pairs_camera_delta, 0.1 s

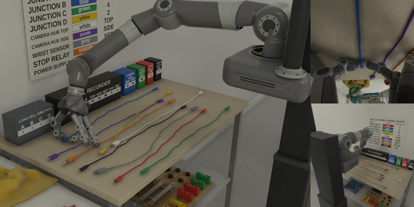R -339 138 1562, -19 98 -1, 84 16 -51, 21, tips 0 -22 156, 30 123 158, 0 22 160, -30 125 157. Base. Camera 761, 3 -92 -40

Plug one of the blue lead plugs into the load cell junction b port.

position x=+1 y=+6 z=+2 rotation rx=+0.0 ry=+0.1 rz=-0.1 grip=-8 thumb thumb_x=+0 thumb_y=+2 thumb_z=+2 index index_x=+0 index_y=+2 index_z=-2 middle middle_x=+0 middle_y=-4 middle_z=+0 ring ring_x=+0 ring_y=+0 ring_z=+0 | base forward=+0 left=+0 turn_left=+0.0
